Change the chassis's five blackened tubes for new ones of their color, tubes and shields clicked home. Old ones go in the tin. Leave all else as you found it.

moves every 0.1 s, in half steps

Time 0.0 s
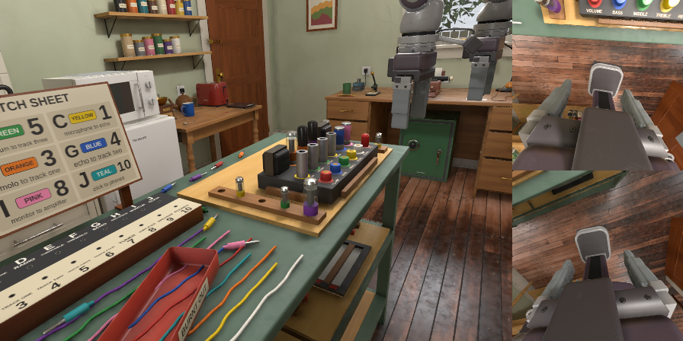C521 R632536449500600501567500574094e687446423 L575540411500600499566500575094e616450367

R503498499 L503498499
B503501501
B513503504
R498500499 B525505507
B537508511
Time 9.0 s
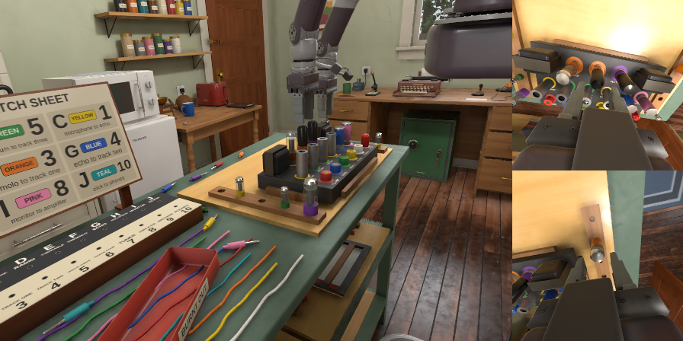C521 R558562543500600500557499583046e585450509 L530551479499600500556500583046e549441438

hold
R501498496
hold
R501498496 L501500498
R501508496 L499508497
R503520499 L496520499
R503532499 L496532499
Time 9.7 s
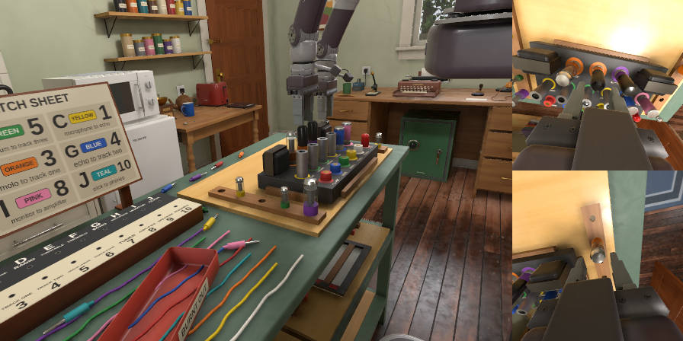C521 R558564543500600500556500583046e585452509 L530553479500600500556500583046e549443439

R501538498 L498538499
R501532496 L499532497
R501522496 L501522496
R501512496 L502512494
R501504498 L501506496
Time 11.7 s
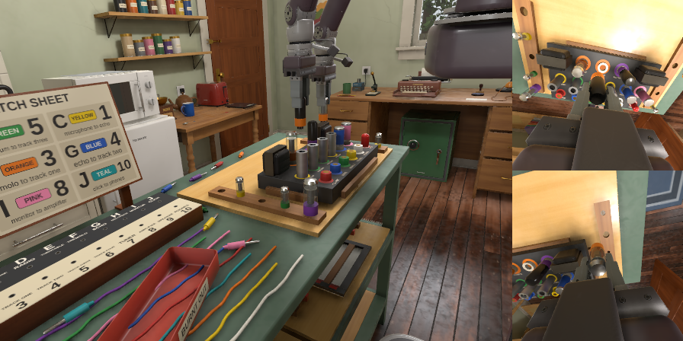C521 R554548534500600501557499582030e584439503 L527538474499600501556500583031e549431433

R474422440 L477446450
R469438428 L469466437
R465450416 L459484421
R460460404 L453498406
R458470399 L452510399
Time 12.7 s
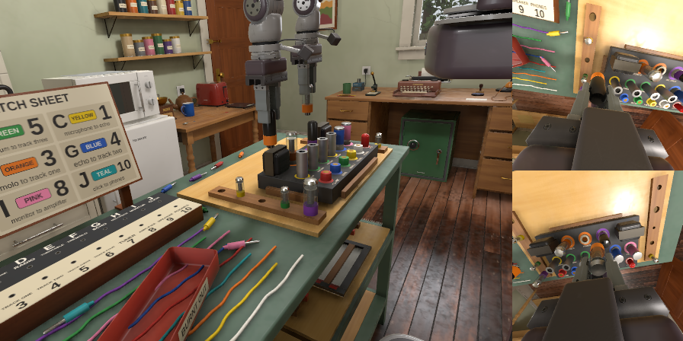C521 R533534489500600501557499582030e575423473 L503540429500600501556499583031e532422410

R479550444 L453530402
R486574459 L453530402
R492582472 L453530402
R493572483 L452530404
R497548489 L454530404
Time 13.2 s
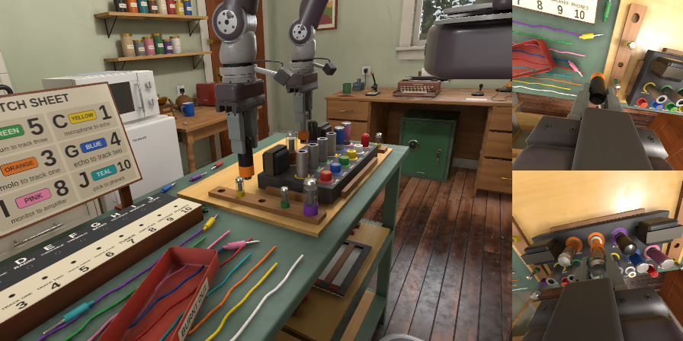C521 R530552481501600500557499582030e566436469 L490549403501600501556499583031e519428395

R502522494 L455530402
L453530402
L453530402
L455530402
L454532404
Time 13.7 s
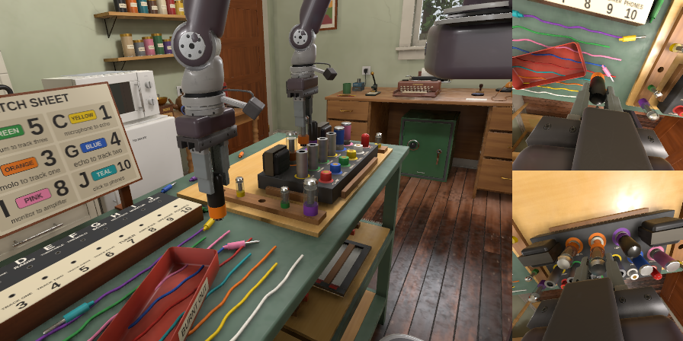C521 R530554480500600501556500583030e565438469 L477557377501600501556499583031e510437377

L459532415
L467528434497500503500
L481520458
hold
L499500496
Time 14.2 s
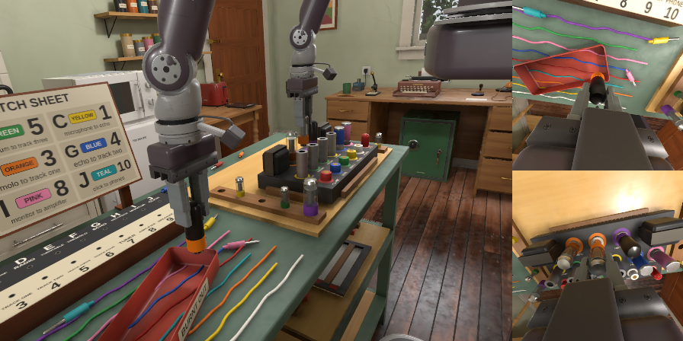C521 R529554480500600501556500583030e565438469 L470563365500600500556500583031e506445367

L502498501
hold
hold
hold
hold
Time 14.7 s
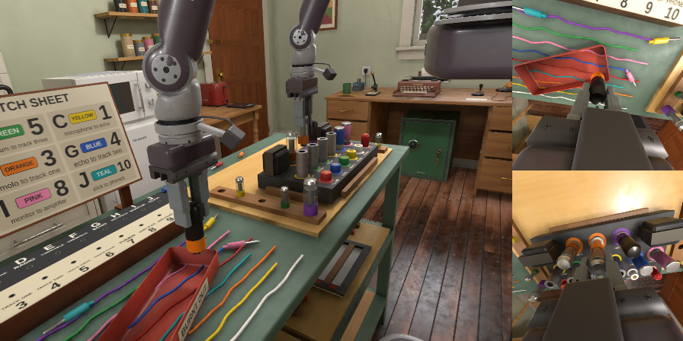C521 R529554480500600501556500583030e565438469 L470563365500600500556500583031e506446367

R505500504 L505496504
L504496506
hold
hold
hold
R502506501
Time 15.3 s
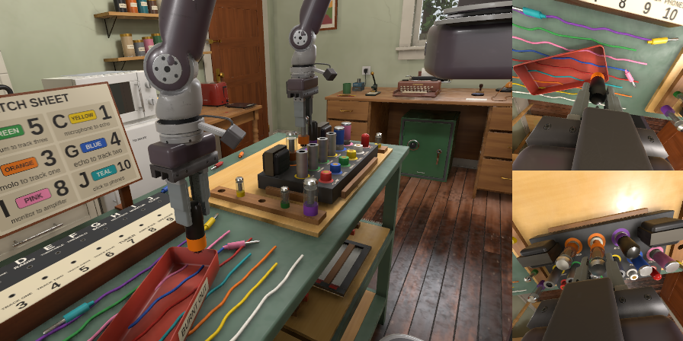C521 R530554481500600501556500583030e565438470 L471563365499600500556500583031e506446367

R499516502
R501520503
R501518503
R502518501
R503518499
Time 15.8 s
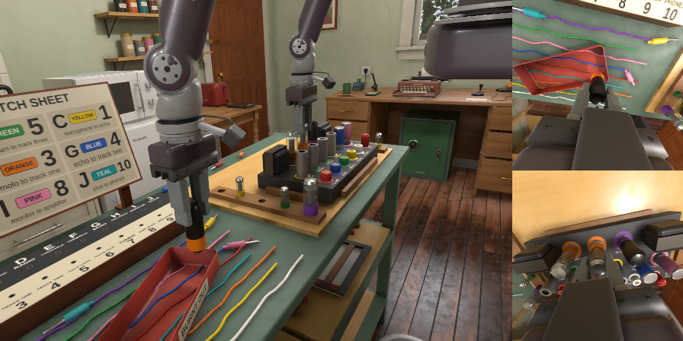C521 R529560481500600500556500583030e563443470 L471563365499600500556500583031e506446367

R504518499
R504518501
R504516501
R506520502499500502500
R506522502
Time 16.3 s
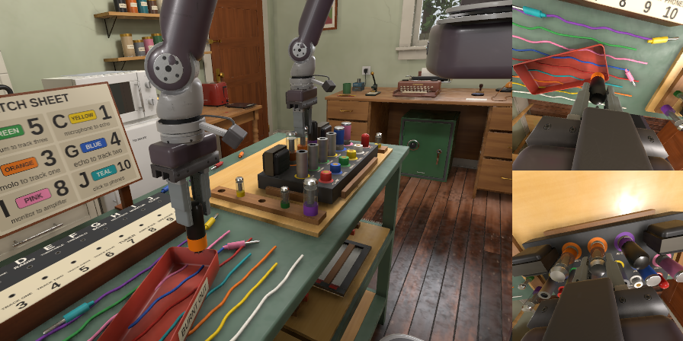C521 R529562481500600501556500583030e562445470 L471563365499600500556500583031e506446368

hold
hold
R504508501
R504496501
R504492499
hold
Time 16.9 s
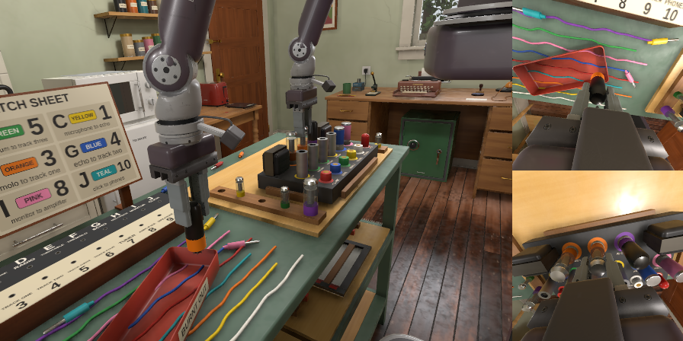C521 R529562481500600501556500583030e563444470 L470563366500600500556500583031e506446368

hold
hold
R502492501500500500515
hold
hold
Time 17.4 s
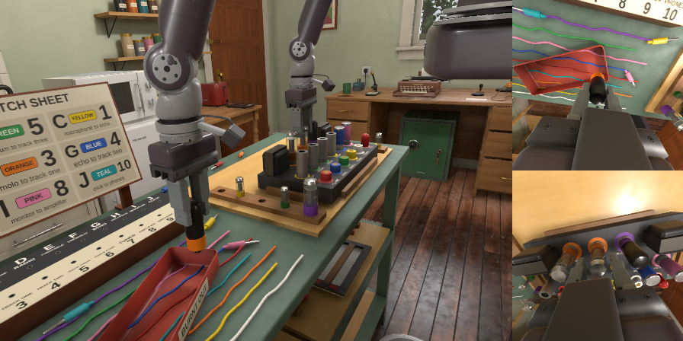C521 R529561481500600501556499583045e563444470 L471563365499600500556500583031e506445367

hold
R504496501
R502474501500496500500
R503450499500492500500
R503438492500492500500
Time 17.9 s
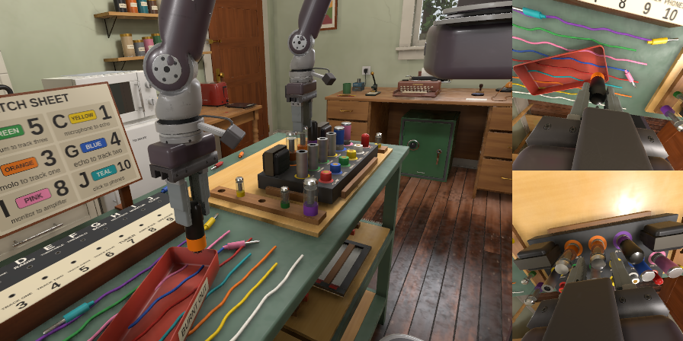C521 R529555481500600501554499584045e564439469 L470563366500600500556500583031e506446368

R502444482500492500500
R498468455498492499500
R493492426498490499500
R491510406500490500500
R490520398500492500500
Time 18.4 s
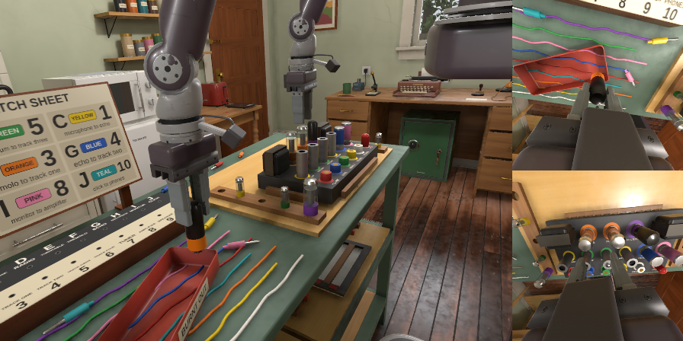C521 R527549466500600501547499588045e565434459 L471563365499600500556500583031e506446367

R491530396499492502500
R493536403497492501500
R495532422497492501500
R498526444498492499500
R499514472
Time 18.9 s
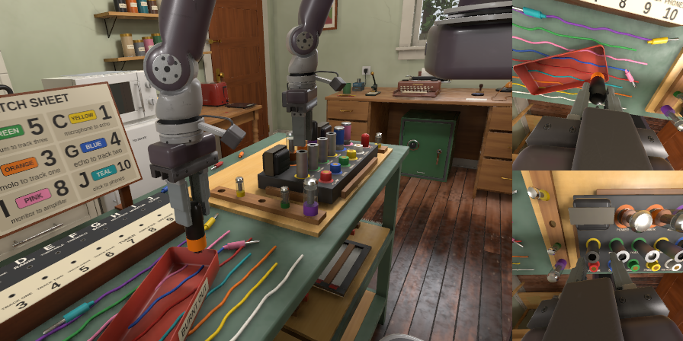C521 R524557443500600501540499592045e561441445 L471563365499600500556500583031e506445368

R501504492499498502500
hold
hold
hold
hold
hold
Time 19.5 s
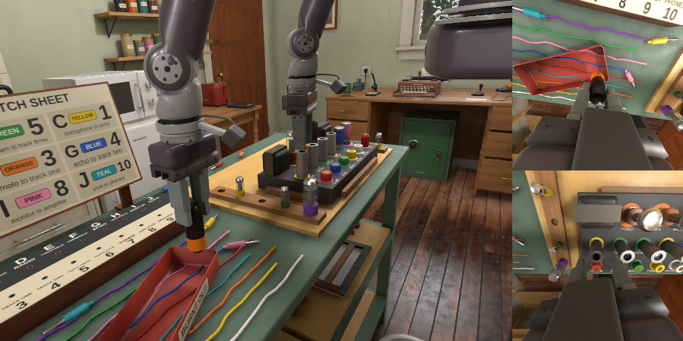C521 R524558442499600500539500592045e561442444 L471563365499600500556500583031e506445368

R501510498 L509502503
R501524498 L515508507
R501542498 L513518506
R502552501 L508528503
R504542501 L504532501
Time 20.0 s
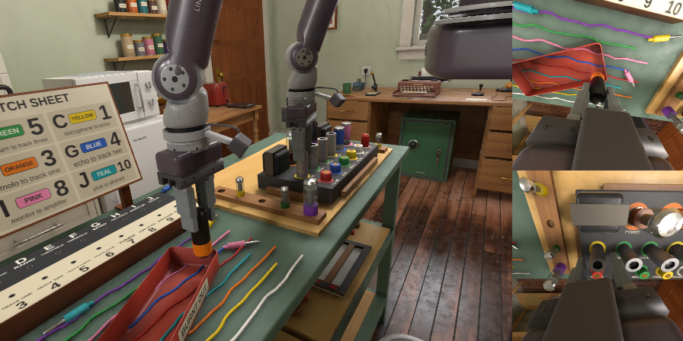C521 R523566441500600500539500592045e559449443 L472567366500600500556500583031e505448368

R504526501 L503532499
R502512501 L504528499
R502504501500500500460 L504522501
R504500499500500500460 L504514501
R504500499500500500460 L502508501500500500514
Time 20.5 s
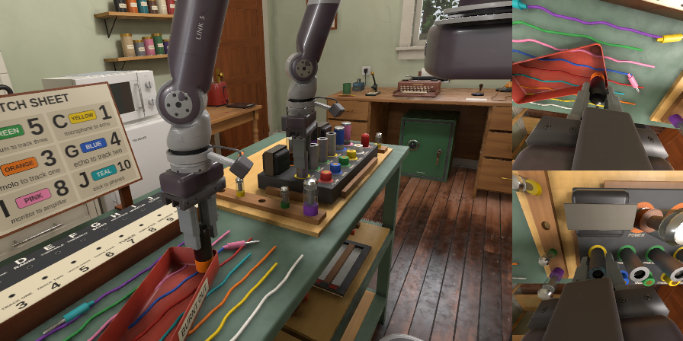C521 R523570441500600500539500592028e558453443 L472575366500600500556500583031e504455368

R504500501500500500490
R504500501500500500490
R504500501500500500490
hold
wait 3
R504498501 L502492501
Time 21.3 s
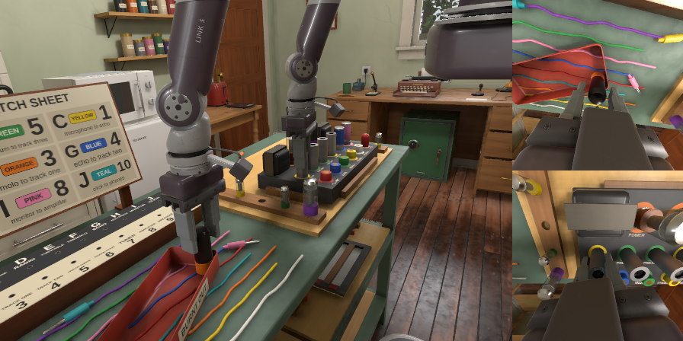C521 R523570441500600500539500592028e558453443 L472575366500600500556500583045e504456368

R504488501 L502470501
R504476501 L504446501
R504450501 L507432504
R504436499 L515434513500500500495
R503432499 L531452540
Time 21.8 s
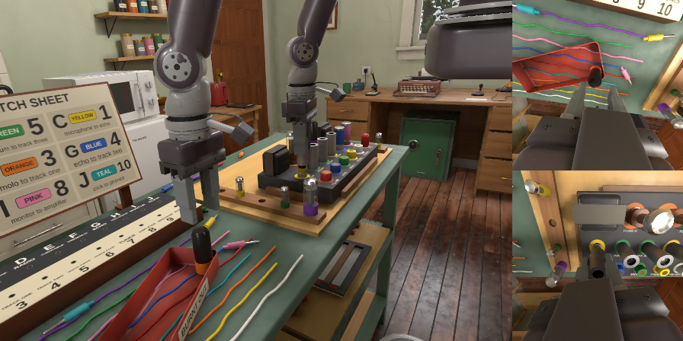C521 R523560441499600501539500592028e560445443 L474561368499600500556500583039e507444369

R503434503 L545474568
R514446522 L556490584
R528462543e513476513 L564496591e510480565
R543478565 L567498594
R557488582 L567498594
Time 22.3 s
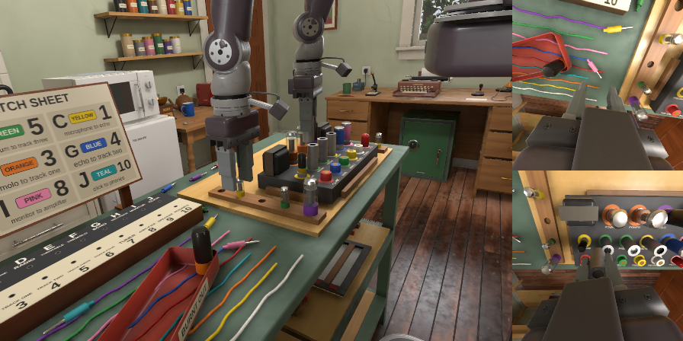C521 R530550452499600500539500592028e565433449 L489559391500600499556501583040e511436385

R564496591 L567498594
R564498593500500500500 L567498594
R562498592 L567498594
R562498592 L567498594
R562498592 L567500594
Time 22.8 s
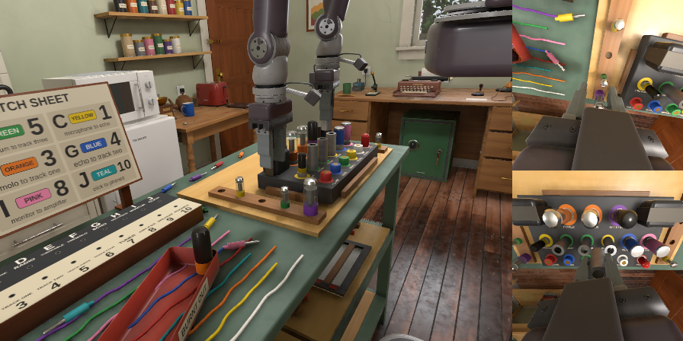C521 R547549476499600499539501592028e572428466 L507559416499600499556501583040e521434405

R564500591 L566500594
R564500591 L566500594
R564500591 L567500590503500499500
R562498592 L555500574
R559498589 L539498553
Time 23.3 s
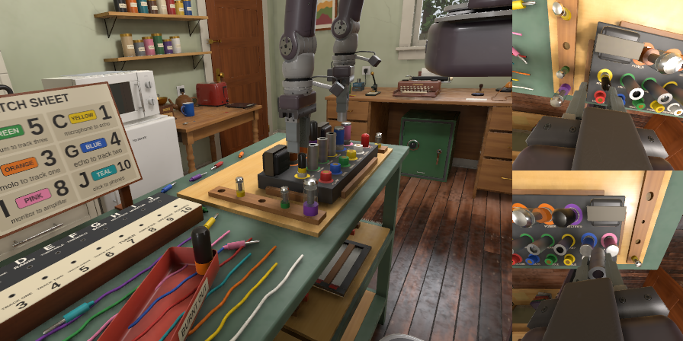C521 R564549501499600499539501592028e582427484 L522559438499600499556501583040e534435422

R548498571 L520500528
R534500549 L508500509
R517498525
R506498508
hold
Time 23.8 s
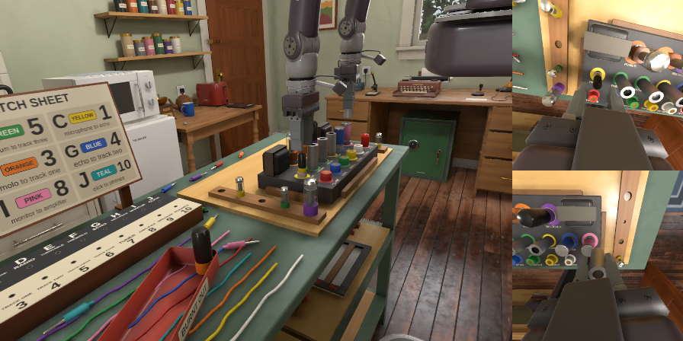C521 R570550510500600500539500592028e588428492 L524559440500600500556500583040e537435425

hold
hold
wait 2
R497498495 L499500496
hold
hold
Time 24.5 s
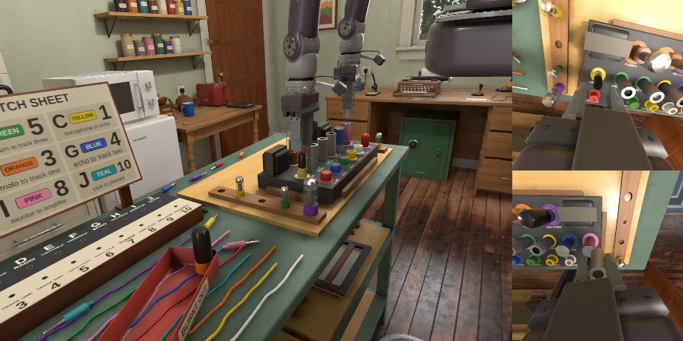C521 R569550510500600500539500592028e588428492 L524559440500600500556500583040e536435425

hold
hold
L503510499
L501522496
L501538496
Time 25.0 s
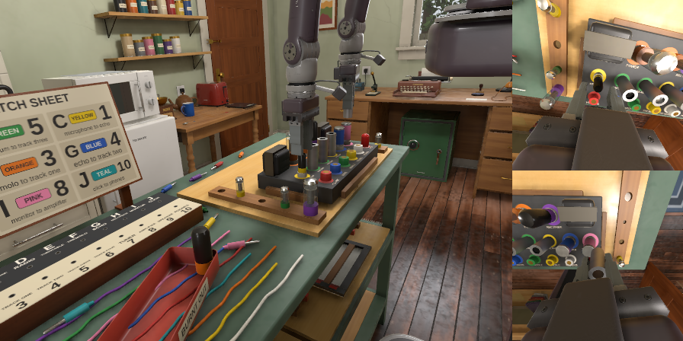C521 R570550510500600500539500592028e588428492 L524563440500600500556500583040e536438425

L501546498
L503540499
L503526497
L501512496
L501504498
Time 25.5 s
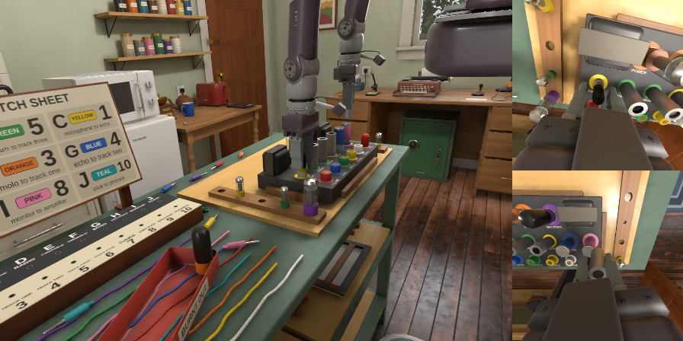C521 R569550510500600500539500592028e588428492 L524571440500600500556500583040e534446428

hold
hold
L501498498500500500461
hold
L501500498
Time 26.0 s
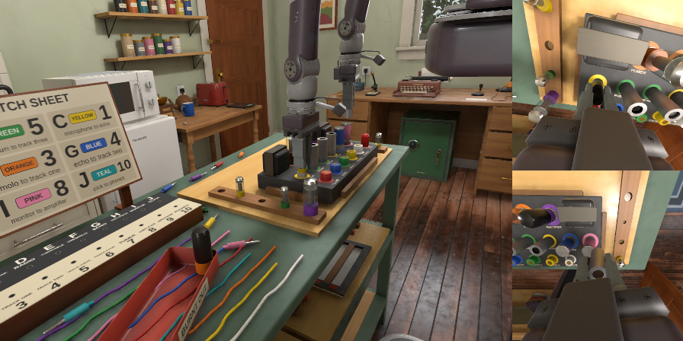C521 R570550510500600500539500592028e588428492 L524571440500600500556500583020e534446428

hold
L501498496
L501488496
L499476496
L494468485
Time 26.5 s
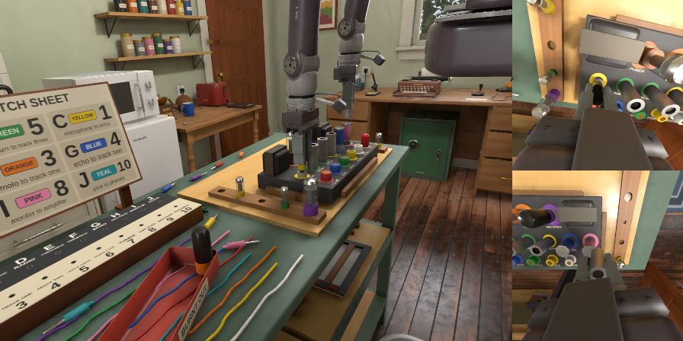C521 R569550510500600500539500592028e588428492 L524568440500600500556500583020e534444427

L484462471
L467468447
L450480422
L442488409
L441490404
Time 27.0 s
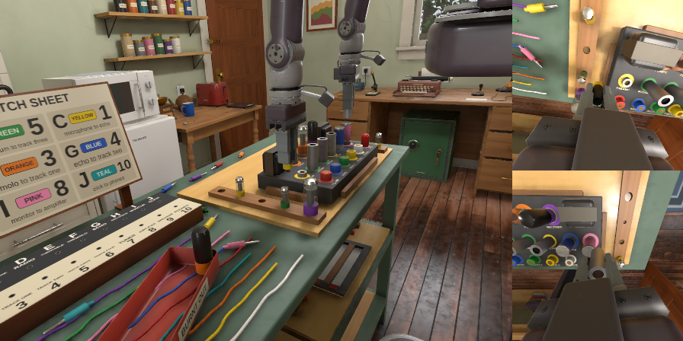C521 R569550510500600500539500592028e588428492 L512562422500600501556499583020e526437414

L441492404
L441492404
L442492402
L442492402
L441494404
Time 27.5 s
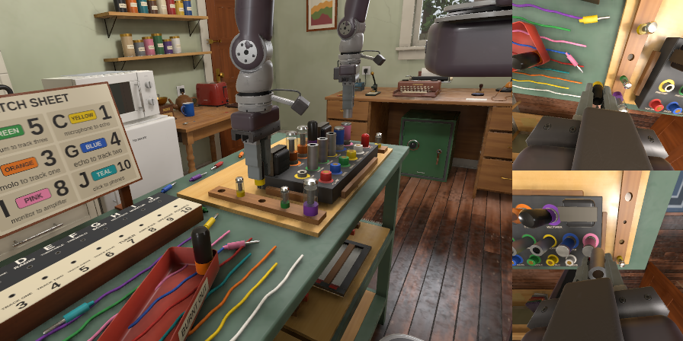C521 R569550510500600500539500592028e588428492 L496560397501600501556499583020e515436393

L441494404
L441492404
L441492404
L441494404
L441494404
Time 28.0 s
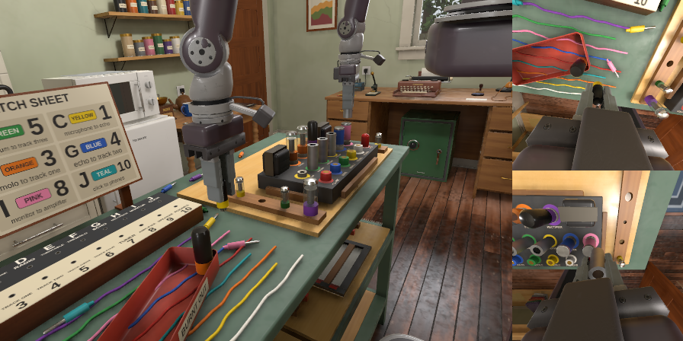C521 R569550510500600500539500592028e588428492 L480558372501600501556499583020e510438373

L441496404
L442500409
L453504425
L467504447
L484502471
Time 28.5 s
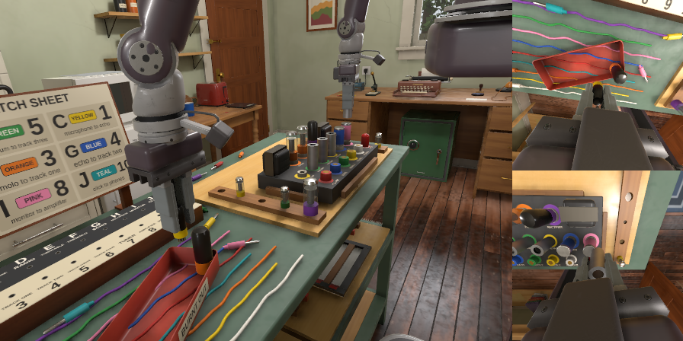C521 R569549510500600500539500592028e588428492 L467559353500600501556499583020e507444360

hold
hold
L502496501499500502500
hold
L502498501
